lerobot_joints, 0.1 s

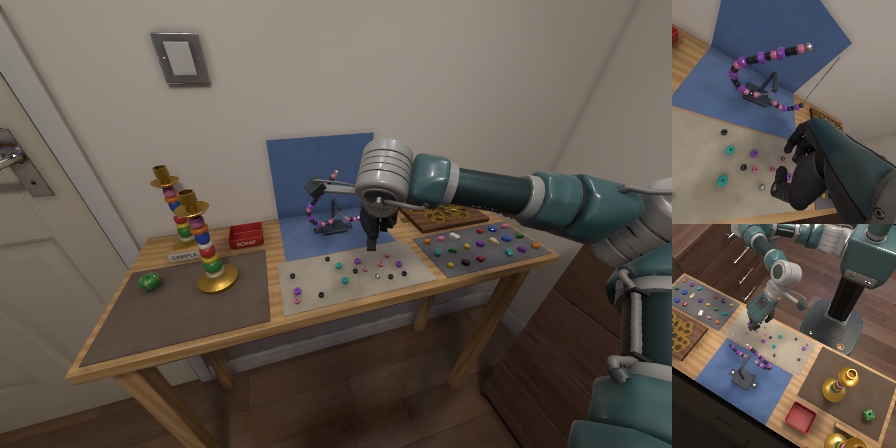R joints 117 59 -100 119 -109 93 -101, 509 -227 82, -3 -6 -100, 92 -40 0, 11, tips 17 29 106, 18 65 108, 6 43 74, -10 40 66, -21 39 60. Torso joints 444. Base. Head -18 33. Camera 137 -31 402, 79 -25 -55, -30 -95 0
{"j1.pos": 116.7, "j2.pos": 59.2, "j3.pos": -99.7, "j4.pos": 119.1, "j5.pos": -109.3, "j6.pos": 93.2, "j7.pos": -100.9, "grip.pos": 11, "thumb_x.pos": 17.3, "thumb_y.pos": 28.7, "thumb_z.pos": 106.3, "index_x.pos": 17.6, "index_y.pos": 65.3, "index_z.pos": 107.9, "middle_x.pos": 6.1, "middle_y.pos": 43.4, "middle_z.pos": 74.2, "ring_x.pos": -10.1, "ring_y.pos": 40.0, "ring_z.pos": 66.0, "little_x.pos": -21.4, "little_y.pos": 39.1, "little_z.pos": 59.9, "t1.pos": 444.1, "forward.pos": 0.0, "left.pos": 0.0, "turn_left.pos": 0.0, "pan.pos": -17.7, "tilt.pos": 33.4}

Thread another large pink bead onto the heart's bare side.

{"j1.pos": 112.1, "j2.pos": 59.2, "j3.pos": -101.6, "j4.pos": 121.9, "j5.pos": -113.7, "j6.pos": 93.9, "j7.pos": -88.2, "grip.pos": 11, "thumb_x.pos": 17.3, "thumb_y.pos": 28.6, "thumb_z.pos": 106.3, "index_x.pos": 17.6, "index_y.pos": 65.2, "index_z.pos": 107.8, "middle_x.pos": 6.0, "middle_y.pos": 43.5, "middle_z.pos": 74.5, "ring_x.pos": -10.2, "ring_y.pos": 39.9, "ring_z.pos": 65.9, "little_x.pos": -20.6, "little_y.pos": 38.4, "little_z.pos": 59.3, "t1.pos": 443.9, "forward.pos": -0.2, "left.pos": -0.1, "turn_left.pos": 0.0, "pan.pos": -17.7, "tilt.pos": 33.4}
